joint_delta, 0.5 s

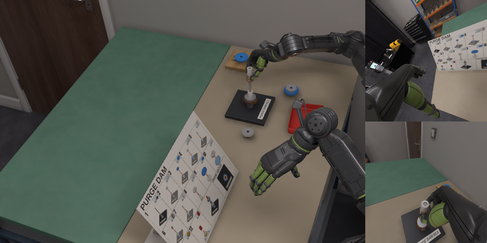R joints 126 104 -106 118 52 -87 101, 392 -561 182, 50 9 -86, 16 -99 -1, 11, tips 15 29 124, 15 66 125, 7 44 65, -9 41 58, -21 41 53. L joints 114 21 -70 81 -105 103 -124, 525 75 364, 0 0 -100, -100 0 0, 96, tips 15 12 123, 21 -106 124, 4 -106 125, -13 -107 122, -28 -104 102. Torso joints 398. Base. Camera 838 887 1459, -8 -71 -70, -97 21 -10

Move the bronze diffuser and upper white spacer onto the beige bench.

R532444608434561402421489t502520494i504482494m500501498r499501499l500501499 L500500500500500500500500 B500500500
